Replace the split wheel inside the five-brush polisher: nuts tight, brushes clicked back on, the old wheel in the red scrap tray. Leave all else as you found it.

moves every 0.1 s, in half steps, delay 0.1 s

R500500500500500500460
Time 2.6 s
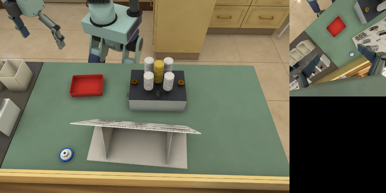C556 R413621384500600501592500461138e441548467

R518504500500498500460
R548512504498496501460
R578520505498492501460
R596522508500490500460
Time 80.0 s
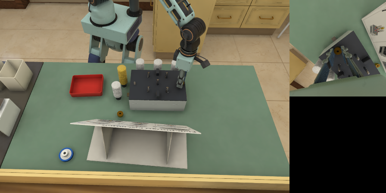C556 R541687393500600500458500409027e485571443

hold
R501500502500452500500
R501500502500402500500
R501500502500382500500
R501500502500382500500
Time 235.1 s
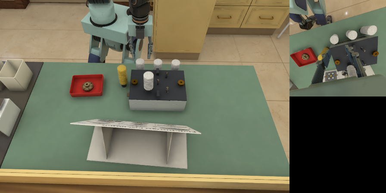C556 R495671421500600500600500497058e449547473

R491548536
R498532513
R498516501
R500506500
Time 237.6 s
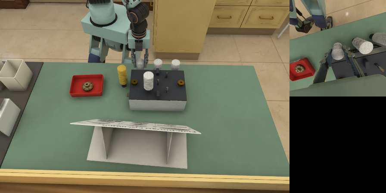C556 R493693427500600500600500497039e452551459

hold
Re488502492
Re476506484
Re473506481
R500500500e473506478
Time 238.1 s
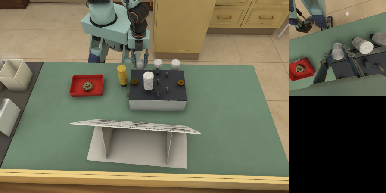C556 R493693427500600500600500497039e450552457

Re472508476
Re470510473
Re467514470
Re466516469
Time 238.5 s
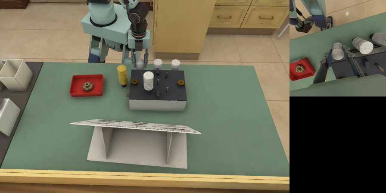C556 R493693427500600500600500498039e444554452

R499490498e469510485
R498472501e476496512
R500446500e479480544
R500420500e480472569
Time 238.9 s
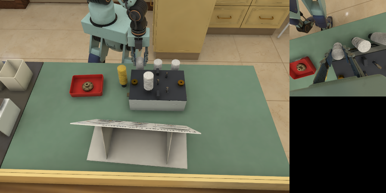C556 R493688427500600500600500498039e437555450

R500404500e482470584
R501400502e484476577
R511410488e483490538
R526424462e495502494
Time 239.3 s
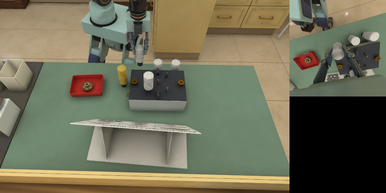C556 R493668426500600499600500497039e433549467

R540446442e501516449
R550474432
R555490422
R558496420
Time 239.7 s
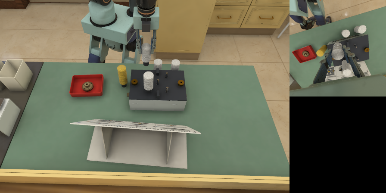C556 R502658414500600501600500498039e433552458

R557496418
R557496418
R558494417
R556494421
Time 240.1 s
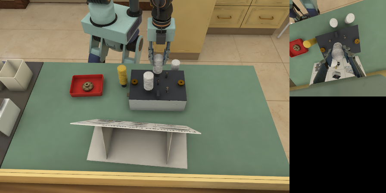C556 R515657396500600501600500498039e441561439

R547498432
R531504456e526532465
R518508477
R506506492
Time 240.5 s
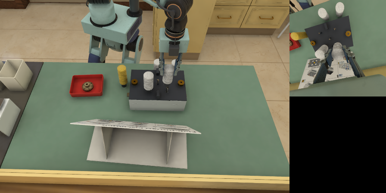C556 R524657383500600501600500498039e450571428

R500504497
hold
hold
R500500500
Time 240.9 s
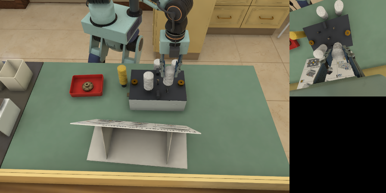C556 R524658382500600500600500498039e450572427

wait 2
R501508502
R501516502
R501518502
R501514502500502500500
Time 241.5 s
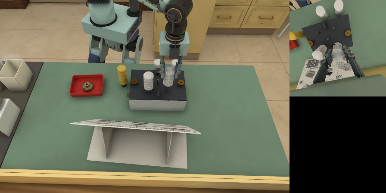C556 R525660383500600500600500498039e450572426

R500508500
hold
hold
hold
R500510500
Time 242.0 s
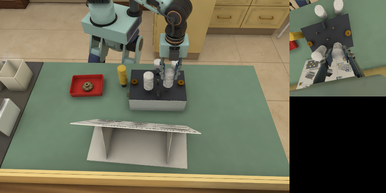C556 R525662383500600500600500497039e450572426

R500522500
R500526500
R498530501
R498526501
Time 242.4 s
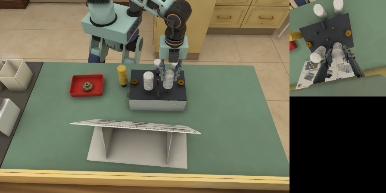C556 R525665383500600500600500497039e451573425

R499528498
R499524498
R499518498
hold
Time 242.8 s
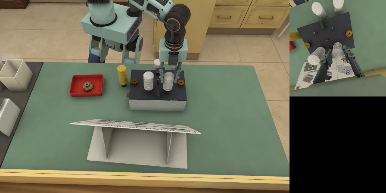C556 R525668383500600500600500497039e451574424

R499518498
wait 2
R500506500
R500496500
R498492501
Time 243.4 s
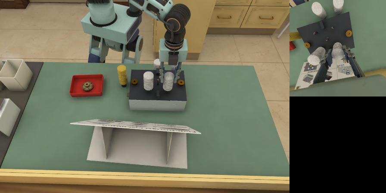C556 R525668383500600500600500497039e451574425

hold
R500496500
hold
R500500500
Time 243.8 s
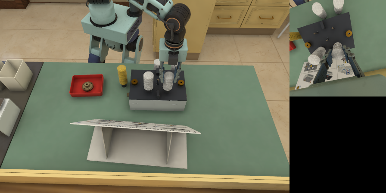C556 R525668383500600500600500497039e451574425

hold
hold
hold
R498498501500500500518
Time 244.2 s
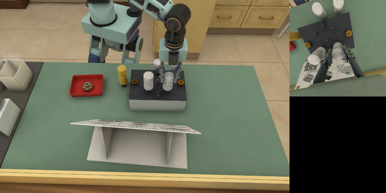C556 R525668383500600500600500497039e451574425

hold
hold
hold
hold
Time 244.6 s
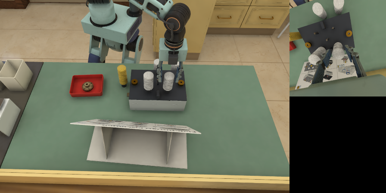C556 R525667383500600500600500497058e451573425

hold
R500472500
R500442500
R501420504
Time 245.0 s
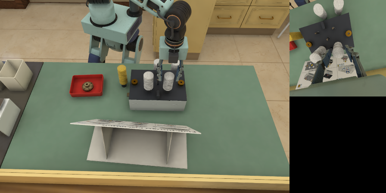C556 R525663383500600500600500497058e451573426

R505418512
R514454538e501480523
R523500567e502482521
R525534579e507484520
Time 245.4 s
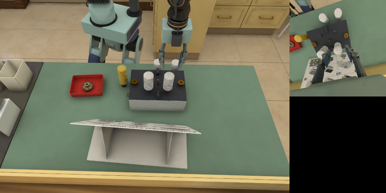C556 R527651389500600500600500497058e451567431

R526548577e510488515
R525556576e515494511
R525556576e518496509
R525554576e521498506
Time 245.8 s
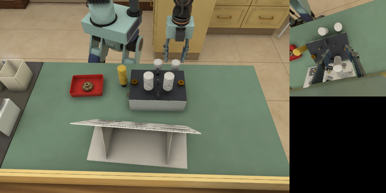C556 R532662406500600500600500497058e453565435

R524554574e524500506
R523558570e528504502
R521556558e529508497
R511546535e520510493
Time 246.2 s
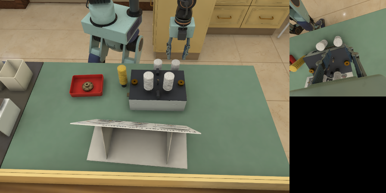C556 R537674422500600500600500497058e459565436

R503532513e511510491
R500518500
hold
R500502500
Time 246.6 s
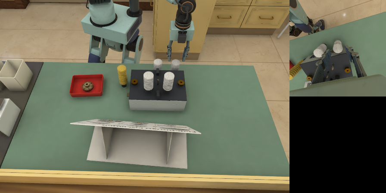C556 R538680425500600500600500497058e462567435

hold
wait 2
R500514500
R500528500
R500540500
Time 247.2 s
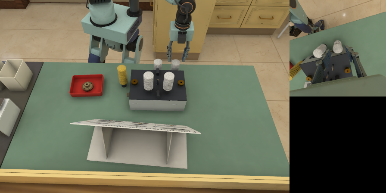C556 R538681425500600500600500497058e462567434

R500544500
R500538500
R499526498
R498516501
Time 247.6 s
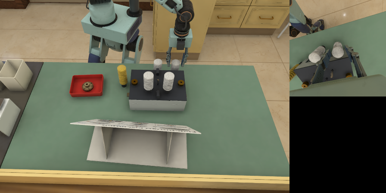C556 R538690425500600500600500497058e465570432

R500510500
hold
hold
R500500500498500501470
